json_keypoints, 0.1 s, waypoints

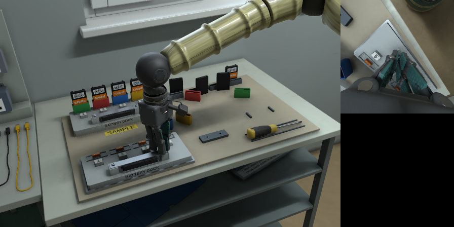R 697 55 77, 0 1 -100, -27 96 0, 7. Base. Camera 71 503 667, 66 -52 -54, -64 -76 -5
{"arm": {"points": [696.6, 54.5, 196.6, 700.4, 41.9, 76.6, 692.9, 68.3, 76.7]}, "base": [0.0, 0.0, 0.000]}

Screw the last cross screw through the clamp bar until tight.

{"arm": {"points": [694.6, 45.5, 196.4, 689.7, 37.2, 76.3, 700.4, 54.1, 76.4]}, "base": [0.0, 0.0, 0.001]}
